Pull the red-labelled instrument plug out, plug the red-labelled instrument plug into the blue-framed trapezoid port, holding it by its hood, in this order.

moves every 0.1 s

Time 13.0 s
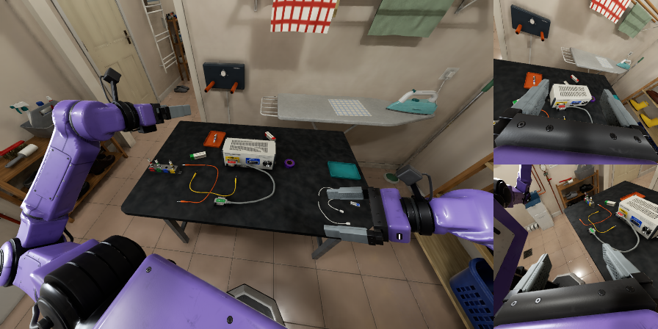C548 R545591293419550530539508592094e628567202 L446566365550533580586476456094e378604273

hold
L502505500499500501500
L506513501498499502500
L514528503495498504500
L521544505492496506500
L527556507489495508500
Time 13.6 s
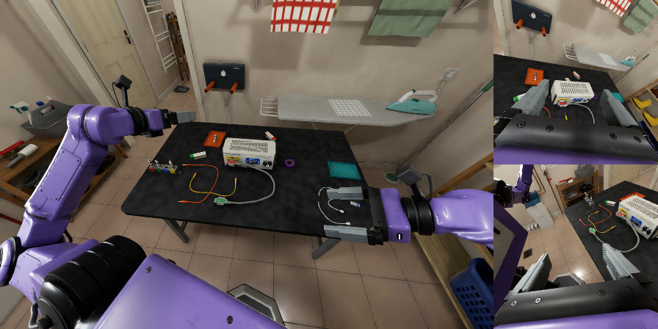C548 R545591293419550530539508592094e628567202 L448571366549537579587477457094e378603273

L529562508488494508500
L529564508488494509500
L528565508488494509500
L528565509488495509500
L527565510488495509500
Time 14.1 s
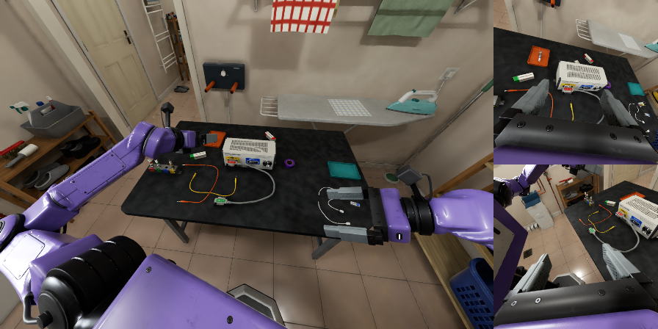C548 R545591293419550530539508591094e628567202 L460599369536556575593482469094e377593280

L527565511488495509500
L526565512488494509500
L524565514488494509500
L523565516488494509500
L521564518488494509500
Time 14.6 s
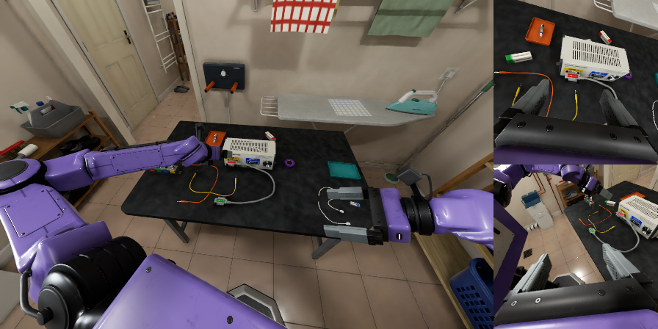C548 R545591293419550530540508591094e628567202 L471625375522572566597489479094e385569301

L520563521488495509500
L518559522488495508500
L515553522489496507500
L510543520491496506500
L506531516494497504500
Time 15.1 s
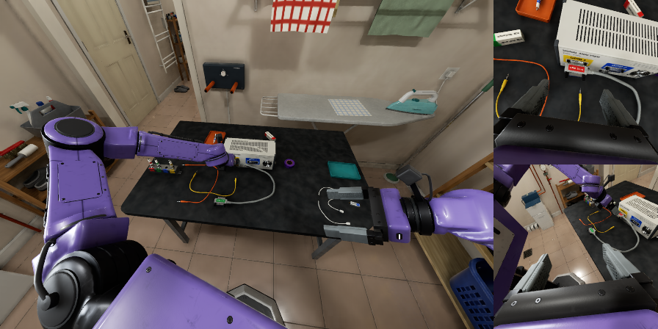C548 R545591293419550530540508591094e628567202 L477648383509583555599498486094e407560319

L503518511
L501508506498499501500
hold
hold
hold
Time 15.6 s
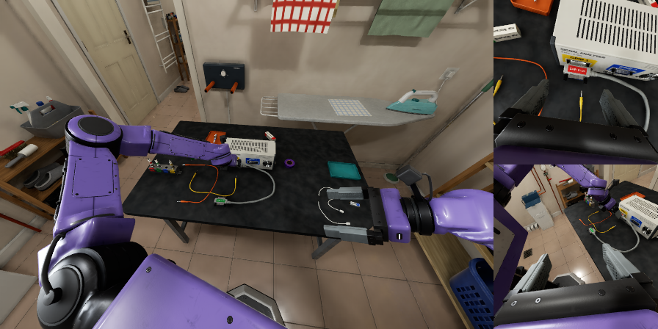C548 R545591293419550530539508592094e628567202 L478653386506585552599500488094e412561322

L501500501500500500478
L501503505
L501507510
L501512517
L501516521
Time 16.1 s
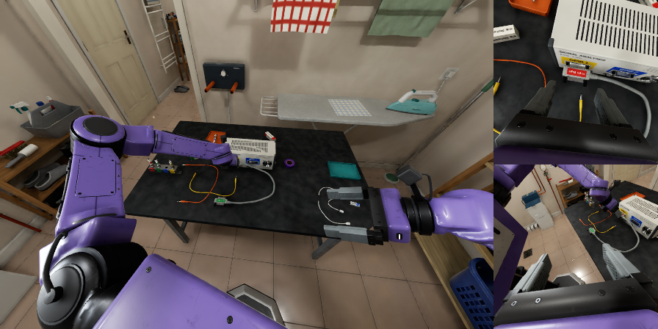C548 R545591293419550530539508592094e628567202 L478654388506585552599500488072e414562323

L502518522
L502518519
L502514514
L501510509
L500505505
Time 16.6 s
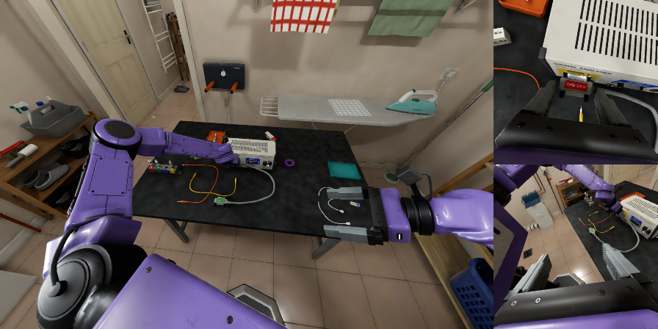C548 R545591293419550530539508591094e628567202 L479661395506585552599500488072e420566326

L500503502
hold
L500500500501500500460
L500500500501500500460
L500500500500500500460
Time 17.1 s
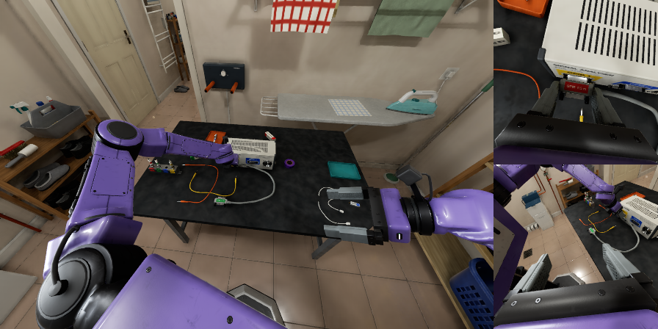C548 R545591293419550530539508592094e628567202 L479662396506585553599500488059e420567326

L500500500500500500490
L500500500500500500490
L500500500500500500490
hold
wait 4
L500498496499500500500
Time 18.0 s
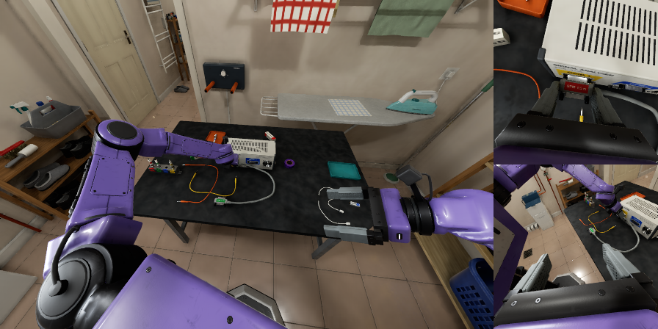C548 R545591293419550530539508592094e628567202 L479662396506585553599500488059e420567326

L500497493
L499497490498500500500
L499497486
L499498482499500500500
L499498479500500500500
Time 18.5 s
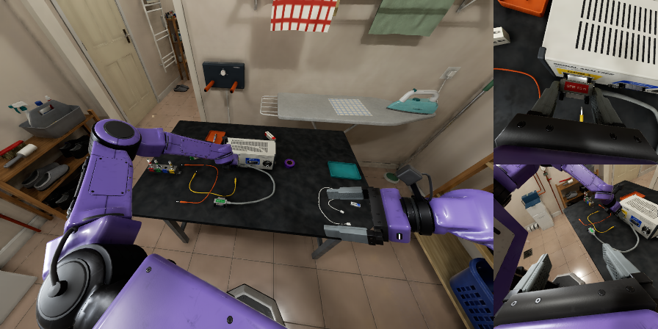C549 R545591293419550530539509591094e628567200 L478662394506585552599500488059e419566324

L503499480
L509500488
L522502492
L532502494
L539500493
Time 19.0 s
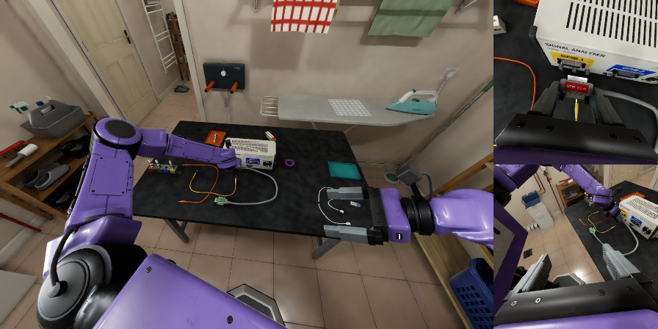C548 R545591293419550530539508591094e628567201 L484662389506585552599500489059e421566326

L542499494
L543499495
L542500499
L537500502
L531499504
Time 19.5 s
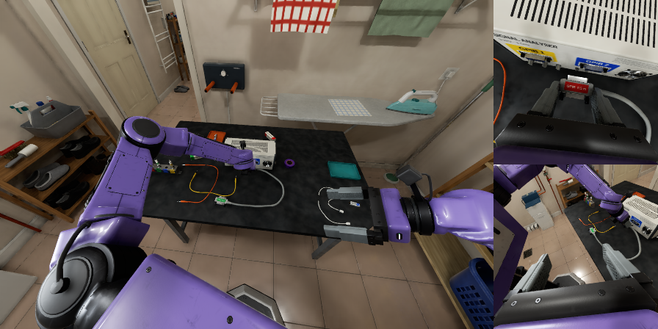C548 R545591293419550530539508592094e628567202 L498662388506585552599500488059e434567330

L521499505501501499500
L514499505
hold
L503499503
hold
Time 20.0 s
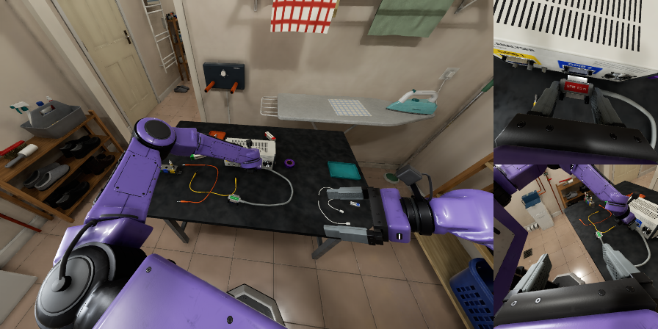C548 R545591293419550530539508592094e628567202 L506662389507585553599500488059e439568330

hold
hold
L499500502499499500500
L499500504499498501500
L500500506
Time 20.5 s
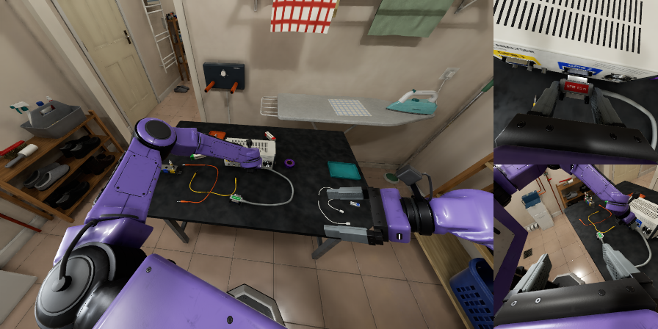C548 R545591293419550530539508592094e628567202 L506662390507585552599500488059e440568330

L501500506
L501500507
L501501508501500500500
L501501510
L501502512502500499500
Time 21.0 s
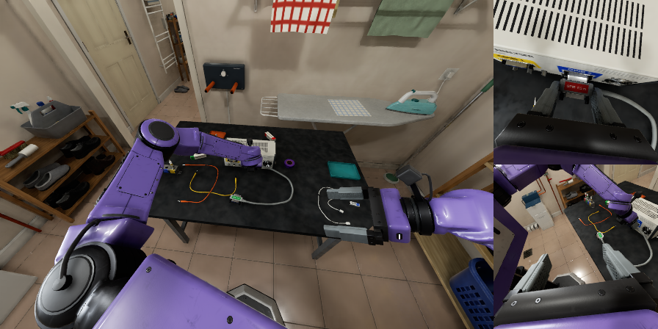C548 R545591293419550530539508592094e628567203 L506662392505585552599501489059e441569331

L501503514
L501503515503500499500
L501504515503500500500
L500503513
L500502508501500500500
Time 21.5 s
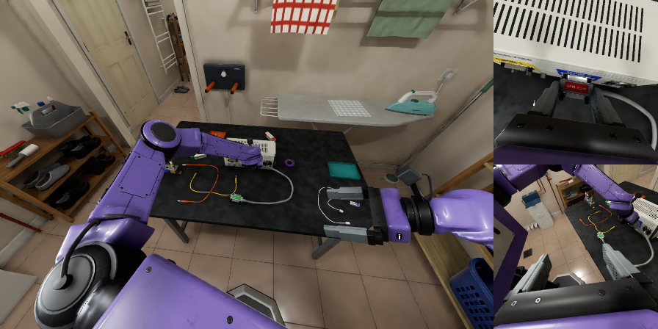C548 R545591294419550531539508592094e629568203 L506662394506585552599500489059e442570332

L499500503500500500500
L499499500499500500500
L499498497
hold
L499498497500500500500
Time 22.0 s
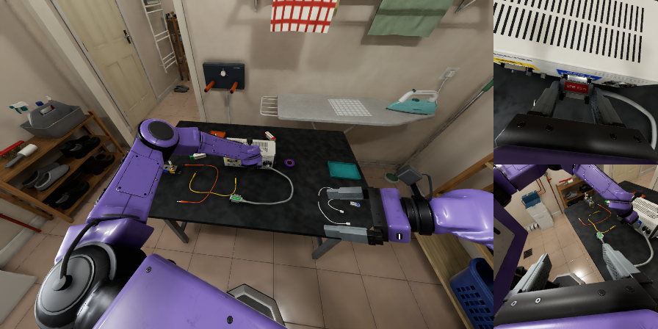C548 R545591293419550530539509591094e628567201 L506662392506586551599500489059e441569330

hold
hold
hold
L500498497499500500517
hold
hold
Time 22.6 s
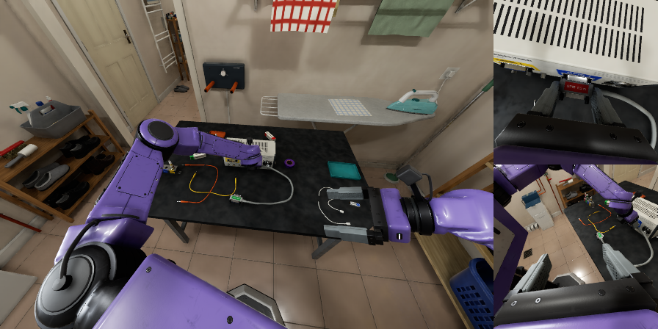C548 R545591293419550530539509592094e628567201 L506662392506586551599500488059e441569330

hold
hold
hold
hold
hold
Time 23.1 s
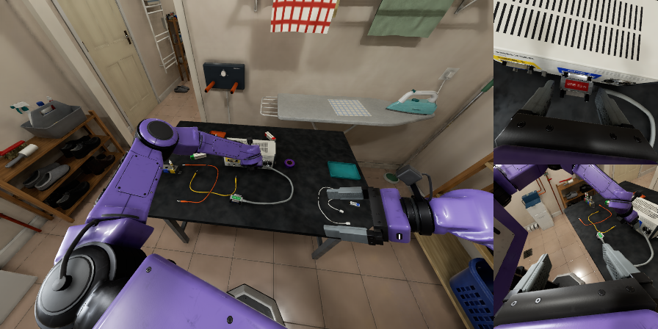C548 R545591293419550530539508592094e628567202 L506661392506586551599500489076e441569331

L499496498
L499488492
L498474482500500500518
L497459470
L495448462
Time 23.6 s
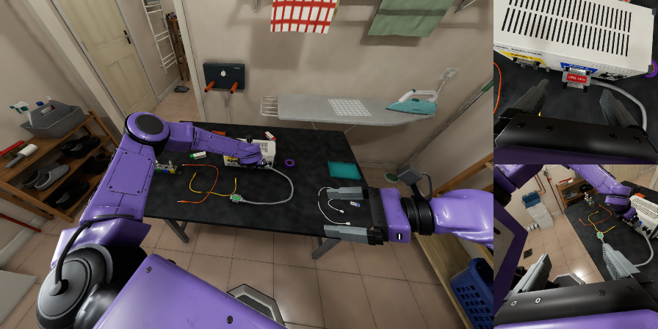C548 R545591293419550530539508592094e628567202 L505653386506586551599500488094e437564329

L495443457
L495449459
L496461467
L497475478500499501500
hold
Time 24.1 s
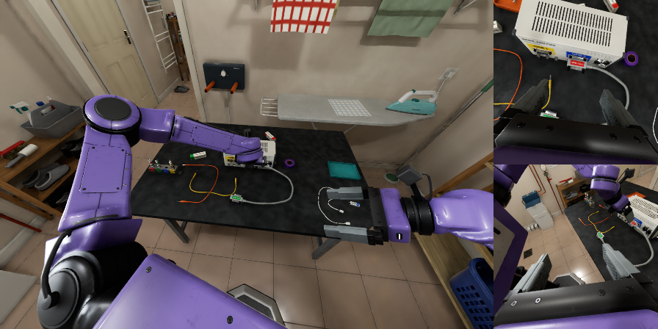C548 R545591293419550530539508592094e628567202 L504636373506586551599500489094e428552325

L499495496
hold
hold
hold
hold
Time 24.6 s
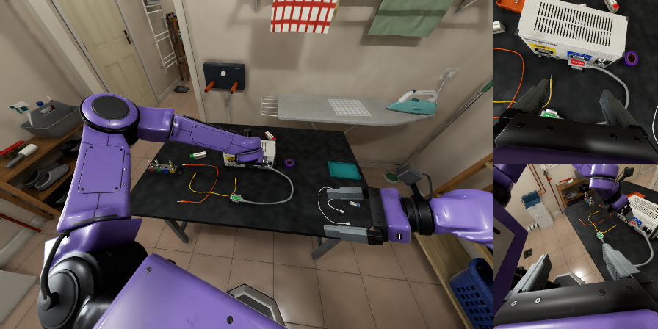C548 R545591293419550530539508592094e628567202 L503635372505586551599501489094e428551324

hold
hold
hold
hold
hold
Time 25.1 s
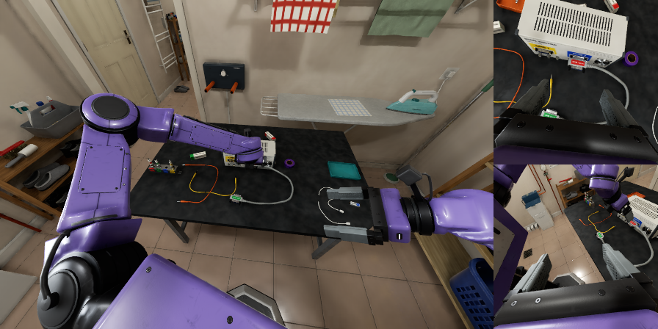C548 R545591293419550530539508592094e628567202 L503635372505586551599501489094e428551324

done
